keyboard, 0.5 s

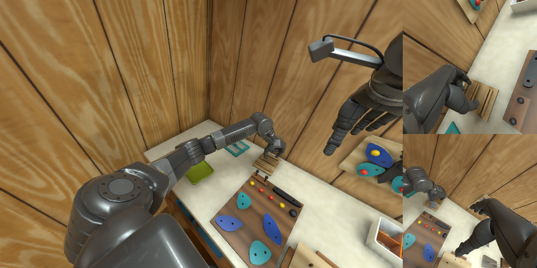R 299 195 233, 0 100 0, 73 0 68, 96, tips 15 -12 123, 21 106 124, 4 106 125, -13 107 122, -28 104 102. L 338 492 448, 0 100 0, -99 0 -13, 26, tips 15 -19 125, 15 -76 126, 6 -43 75, -10 -40 66, -21 -39 59. Base. Head 47 38. Camera 586, -1 62 79, 100 1 0

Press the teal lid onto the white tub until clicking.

L> z70 thumb 0 26 -2 index 7 -25 -3 middle 0 -59 42
